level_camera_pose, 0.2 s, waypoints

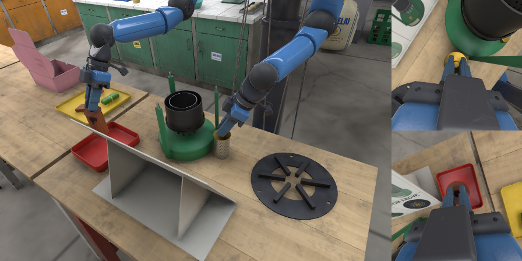R -377 443 679, -34 87 -36, -73 0 68, 14. L 49 526 617, -50 87 7, 13 0 99, 14. Base. Camera 639, -4 65 76, 100 7 0
R406611420466587464427500568014 L512632404450587507513500599014 B500500500

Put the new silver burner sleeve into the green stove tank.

R406611420466587464427500568000 L512628404450587507513500599000
